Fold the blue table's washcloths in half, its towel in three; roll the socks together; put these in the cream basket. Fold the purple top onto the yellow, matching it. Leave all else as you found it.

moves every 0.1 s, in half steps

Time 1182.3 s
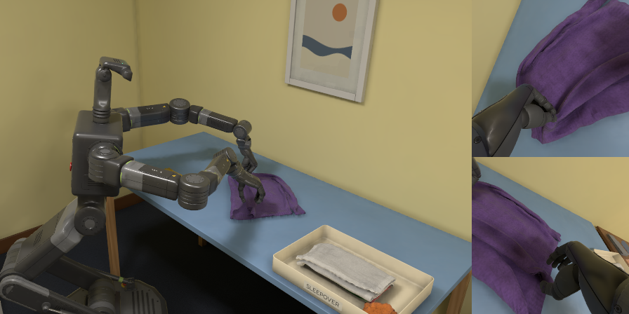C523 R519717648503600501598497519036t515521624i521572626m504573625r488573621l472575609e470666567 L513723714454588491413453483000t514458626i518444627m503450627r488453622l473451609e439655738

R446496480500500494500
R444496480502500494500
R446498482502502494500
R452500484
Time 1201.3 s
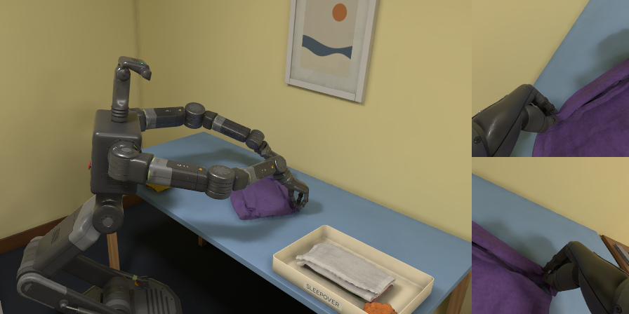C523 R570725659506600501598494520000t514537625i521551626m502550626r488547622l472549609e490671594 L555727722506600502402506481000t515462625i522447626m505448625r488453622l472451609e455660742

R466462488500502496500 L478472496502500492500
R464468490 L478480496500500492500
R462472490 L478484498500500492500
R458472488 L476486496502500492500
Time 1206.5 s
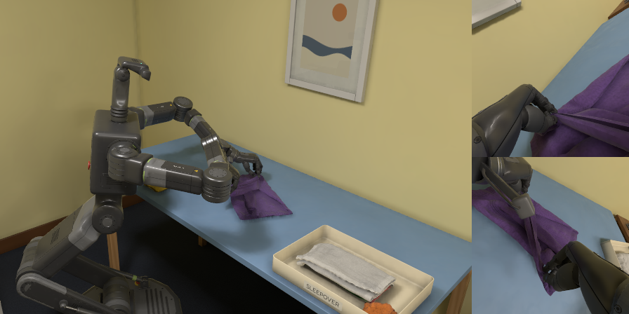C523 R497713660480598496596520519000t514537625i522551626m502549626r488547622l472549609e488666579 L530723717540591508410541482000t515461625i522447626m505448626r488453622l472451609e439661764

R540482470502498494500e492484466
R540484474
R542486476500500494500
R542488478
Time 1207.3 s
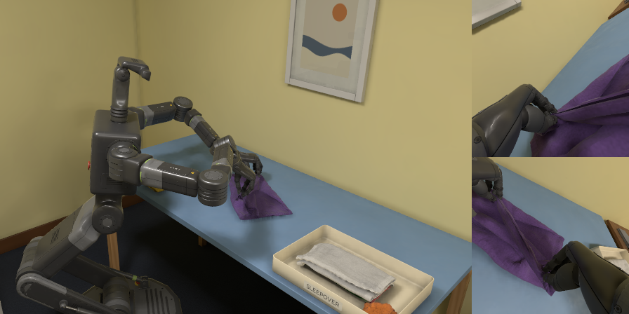C523 R514710652488599498597512519000t514537625i522551626m502549626r488547622l472549609e486664569 L530723717540591508410541482000t515461625i522447626m505448626r488453622l472451609e439661764

R548502484502500490500
R548506488502500488500
R550508490502500488500
R548510492502500488500e498504498
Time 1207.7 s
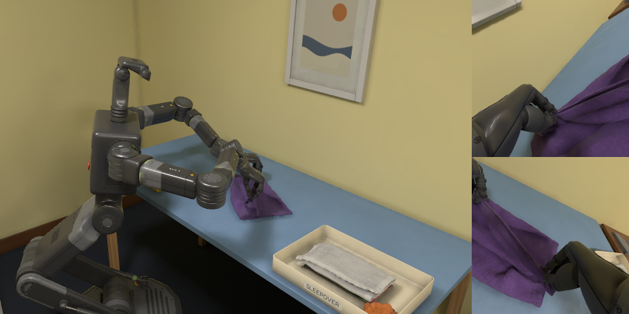C523 R523712650495600499598505520000t514537625i521551626m502549626r488547622l472549609e485665567 L530723718540591508410541482000t515461625i522447626m505448626r488453622l472451609e439661764

R544512496502500490500e500500502
R540514500502500492500e502504508
R538518504
R536524506500500496500
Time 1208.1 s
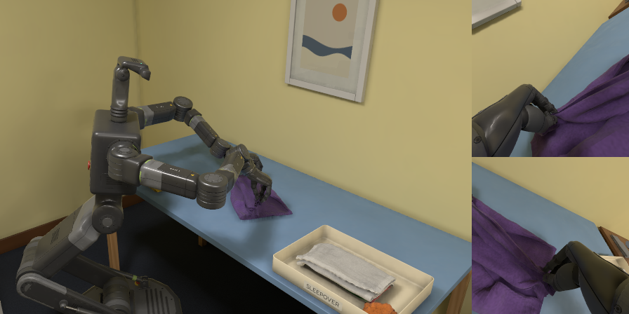C523 R532716651499600500598501520000t514537625i521551626m502549626r488547622l472549609e485666568 L530723718540591508410541482000t515461625i522447627m505448626r488453622l472451609e439661764

R534530508
R530534510
R528534510
R516524508
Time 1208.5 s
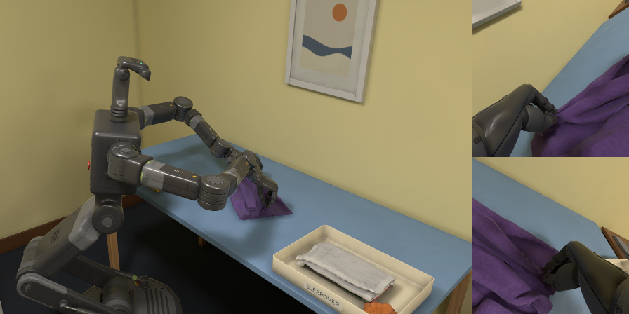C523 R538723653499600500598501520000t514537625i521551626m502549626r488547622l472549609e486670572 L531723718540591508410541482000t515461625i522447626m505448626r488453622l472451609e439661764

hold
hold
R498496500
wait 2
R494504500
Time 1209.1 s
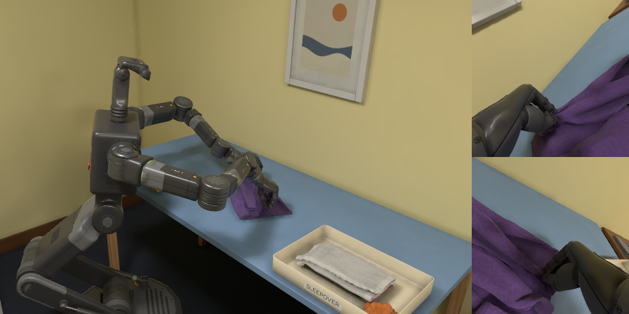C523 R538723653500600500598500520000t514537625i521551626m502549626r488547622l472549609e486670573 L530723718540591508410541482000t515461625i522447626m505448626r488453622l472451609e438661764

R490510498
R486514496
R488512496
R492508498500502500500
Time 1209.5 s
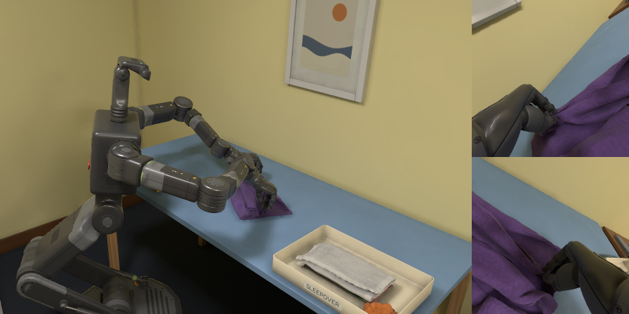C523 R536726653500600500598500520000t514537625i521551626m502549626r488547622l472549609e486672572 L530723718540591508410541482000t515461625i522447626m505448626r488453622l472451609e438661764

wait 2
R498498500
hold
Rt504531486i498482492m503492496r499501500l500501500
Rt503515493i499497498m502502498r499507500l500506500
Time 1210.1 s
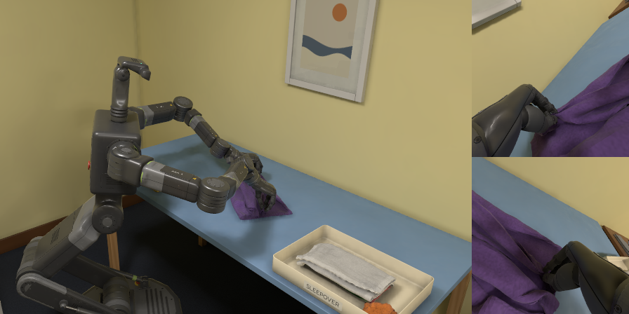C523 R536727653500600500598500519000t514537625i521551626m503550626r488547622l472549609e486672572 L530723718540591508410541482000t515461625i522447626m505448626r488453622l472451609e438661764

Rt501496498i500511500m500515499r499517500l499516501
Rt501486500i501516501m500519500r499520500l500523500
Rt501482501i500518499m500517500r501515500l501516499
Rt500488501i500511499m501509500r501509500l501508499
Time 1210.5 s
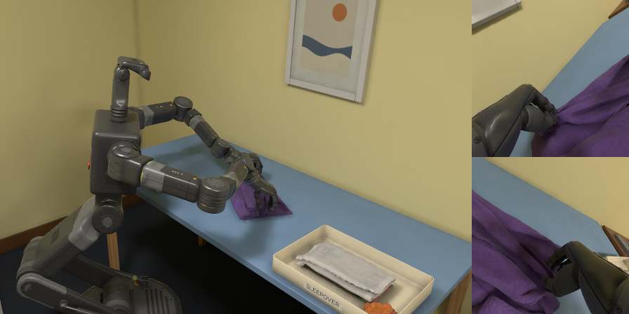C523 R536727653500600500598500519025t515527624i521566626m504568625r487567622l472570610e486672572 L530723718540591508410541482000t515461625i522447626m505448626r488453622l472451609e438661764

Rt500496500i500504499m500502500
Rl500501500
hold
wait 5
R500474500t500498500i500502500m500503500r500502500l500503500
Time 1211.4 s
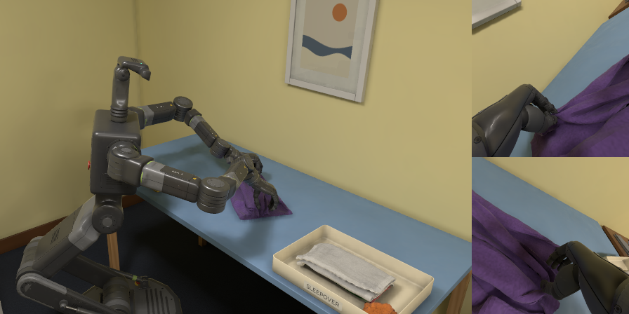C523 R536727653500600500598500519032t515523624i521570625m504570625r488571622l472572609e486672572 L530723718540591508410541482000t515461625i522447626m505448626r488453622l472451609e438661764

R502452500
R506446500m500502500
R508462500e504478504
R518476502e506482512
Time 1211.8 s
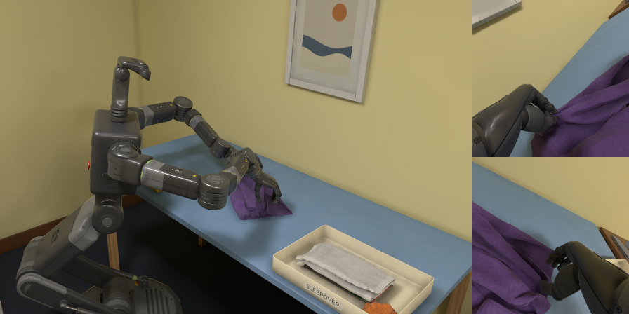C523 R537718653500600500598500519036t515521624i521572625m504573625r488573622l472575609e486668572 L530723718540591508410541482000t515461625i522447626m505448626r488453622l472451609e438661764

R528486504
R538492504
R546494504500498498500
R554494504
